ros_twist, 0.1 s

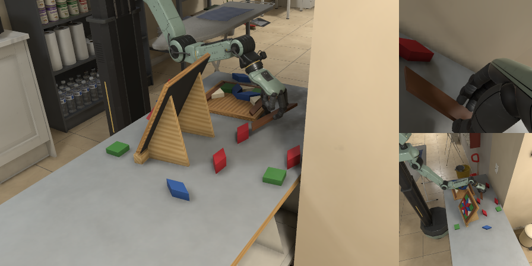R 766 -153 69, 3 -1 -100, 97 -25 4, 24, tips 19 32 149, 31 75 150, 8 75 150, -13 49 70. Base. Camera 1323 -1398 755, -51 71 -49, 83 56 -5

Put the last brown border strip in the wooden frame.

twist: {linear: {x: -0.193, y: 0.024, z: 0.044}, angular: {x: 0.02, y: -0.14, z: -1.07}}
gripper: {position: 0.009}
thumb: {thumb_x: 0.000, thumb_y: 0.000, thumb_z: 0.000}
index: {index_x: 0.000, index_y: 0.000, index_z: 0.000}
middle: {middle_x: 0.000, middle_y: 0.000, middle_z: 0.000}
ring: {ring_x: 0.000, ring_y: 0.000, ring_z: 0.000}
cmd_vel: {linear: {x: 0.000, y: 0.000}, angular: {z: 0.00}}
